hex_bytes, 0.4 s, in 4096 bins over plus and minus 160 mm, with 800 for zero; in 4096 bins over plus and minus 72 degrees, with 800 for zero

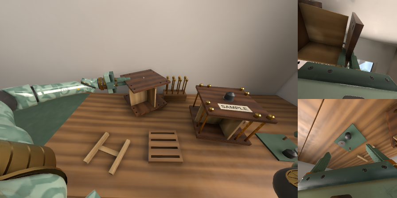R 583 311 172, 21 94 27, -81 1 59, 110. L -117 256 515, 97 0 26, 0 -100 1, 12. Base. Head 36 37. Camera 1214, 0 60 80, 100 0 0

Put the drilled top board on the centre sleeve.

80080080080080080000080278A7FA800800800FFF800800800800800
